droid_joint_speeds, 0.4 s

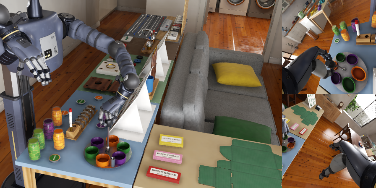R joints 38 116 -10 109 113 -75 13, 385 -459 537, 0 0 -100, 100 0 0, 96, tips 15 -12 123, 21 106 124, 4 106 125, -13 107 122, -28 104 102. L joints 77 -1 -87 55 113 -76 -79, 504 -115 188, 1 1 -100, 63 78 1, 31, tips 14 -22 124, 24 -68 126, 7 -68 126, -10 -42 56, -22 -42 51. Torso joints 770. Base. Camera 1057 -1274 1034, -29 83 -48, 93 36 7

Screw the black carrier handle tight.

[0.01, -0.01, -0.01, 0.00, -0.01, 0.00, -0.01, 0.00, 0.000, 0.000, 0.000, 0.000, 0.000, 0.000, 0.000, 0.000, 0.000, 0.000, 0.000, 0.000, 0.000, 0.000, 0.000, 0.26, 0.44, -0.50, 0.98, -0.64, 1.24, 2.26, 0.60, 0.002, -0.001, 0.000, -0.002, -0.013, -0.002, 0.000, -0.010, 0.001, 0.001, 0.006, 0.020, 0.001, 0.006, 0.017, 0.001, 0.000, 0.000, 0.000]
